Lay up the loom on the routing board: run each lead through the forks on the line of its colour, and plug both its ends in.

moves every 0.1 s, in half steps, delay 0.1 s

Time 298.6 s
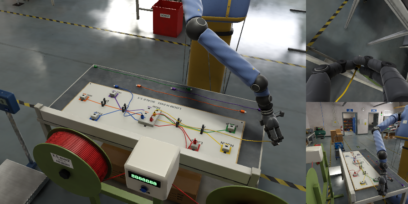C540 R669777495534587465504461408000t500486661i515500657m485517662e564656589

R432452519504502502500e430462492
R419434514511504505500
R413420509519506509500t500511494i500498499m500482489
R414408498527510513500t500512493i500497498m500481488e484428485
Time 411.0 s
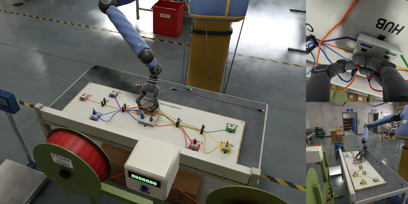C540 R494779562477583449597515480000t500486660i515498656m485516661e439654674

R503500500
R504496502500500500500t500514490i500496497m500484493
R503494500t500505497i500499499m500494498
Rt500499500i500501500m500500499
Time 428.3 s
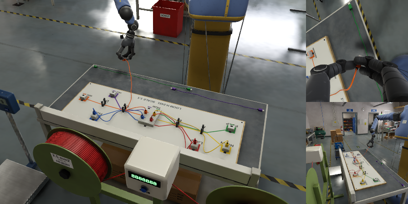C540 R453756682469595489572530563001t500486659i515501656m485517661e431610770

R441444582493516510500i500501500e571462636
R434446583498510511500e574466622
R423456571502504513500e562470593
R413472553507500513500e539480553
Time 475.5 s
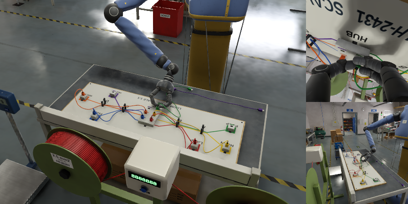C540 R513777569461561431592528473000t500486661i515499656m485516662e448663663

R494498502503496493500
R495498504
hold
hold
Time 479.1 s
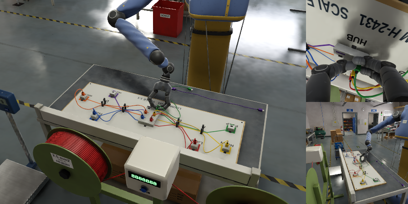C540 R512780568473583451596520481000t500488660i515498656m485518662e449681685

R503496500t500505497i500499499m500494498
Rt500499500i500501500m500501500
Rt500498500i500502500m500502500
Rt500496500i500503500m500504500
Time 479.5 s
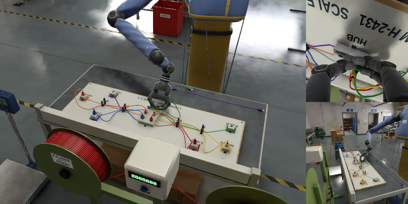C540 R512780568473583451596520481000t500487660i515499656m485518663e448681685

Rt500495500i500505500m500504500
Rt500489499i500514501m500509498
R503496500t500493499i500518503m500504498
Rt500496499i500516503m500500498
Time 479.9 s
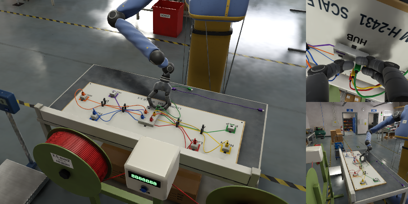C540 R512780568473583451596520481014t500479659i515507656m485524662e448681685

Ri500512504m500496499
Ri500510504
Ri500509504
Ri500508504
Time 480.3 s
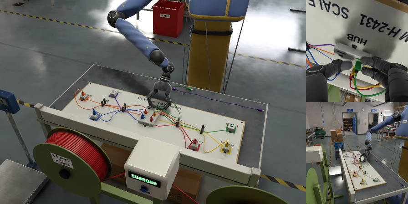C540 R512780568473583451596520481021t500477659i515518658m485522660e448681685

Ri500508505m500499500
hold
R503500500i500508505
R505494504i500509505
R507488510
R512472523498502501500
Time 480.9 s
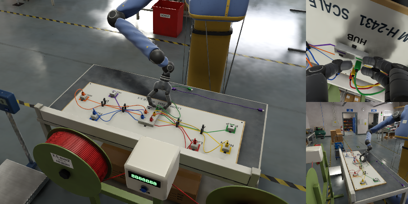C540 R512779569473583451596520481023t500477659i515525662m485521660e448681685

R519454536498504501500i500499500
R516444543502508499500i500495498
R512444543502516496500i500494497
R498450531503526490500e518518480
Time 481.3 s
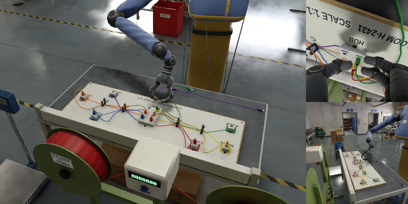C540 R515770577473583452596518477024t500477659i515525662m485521660e448682687

R488460518503534488500i500497499e519512462
R483474507505534489500e507482445
R484482499506530491500e490448435
R483486497504528492500e483430439
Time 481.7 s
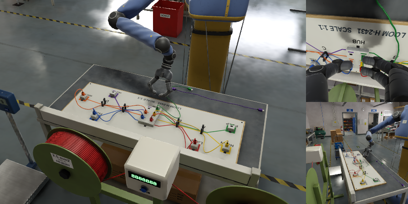C540 R512763580471586459590510457022t500477659i515522660m485521660e450682681

R483488500504526492500e484434450
R480484500505530489500e484434457
R474480499504538485500e483426460
R472478496504542482500e483430470
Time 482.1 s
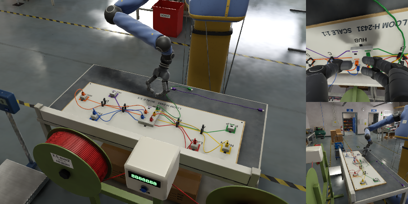C540 R508761580470589466581505442021t500477659i515521660m485521660e447668670

R469478495506546481500e485440479
R466476497506550478500e483440487
R466476497506552478500e480436492
R466476497505550479500e480434497
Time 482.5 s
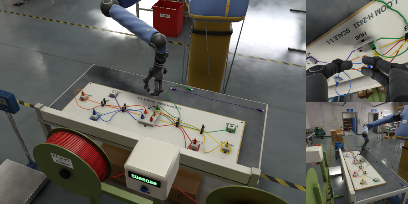C540 R500757579474594480552496415021t500477659i515521660m485521660e443654664

R465474496505550479500e480434502
R463476497505550479500e480436507
R462480498504550478500e483440510
R458490496504550478500e481452519
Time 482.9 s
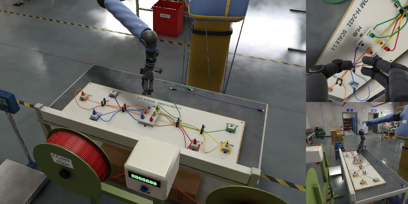C540 R492752579484598491516494401021t500477659i515521660m485521660e439639664

R446506497504550478500e482478530
R439526497505550479500
R434546498504544482500
R440556496501536484500
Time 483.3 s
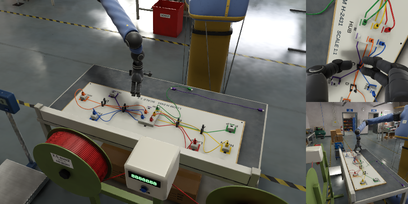C540 R480756578498600498477498403021t500477659i515521660m485521660e436634669

R454554498500526490500
R471544501500518493500
R488528501
R500516503
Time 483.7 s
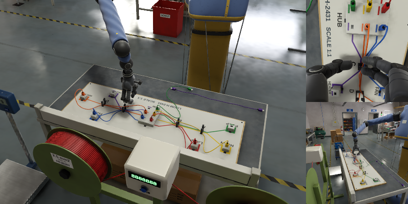C540 R471768577506600500460502408021t500477659i515521660m485521660e436639672

R504504502
hold
hold
hold
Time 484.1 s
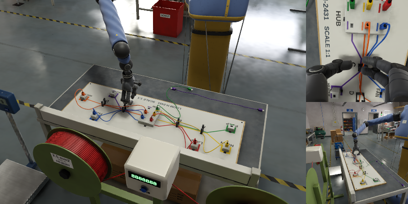C540 R471769577505600499460501408021t500477659i515521660m485521660e436640673

hold
R501506502
R502514503498500501500
R502522503
R502526503
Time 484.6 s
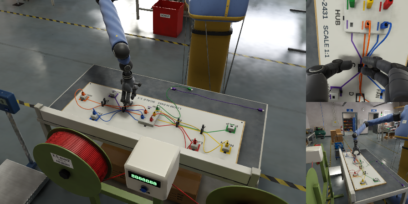C540 R471771577505600499460501408021t500477659i515521660m485521660e436641673

R504526502
R503522500
R501522502e506508491
R502522503
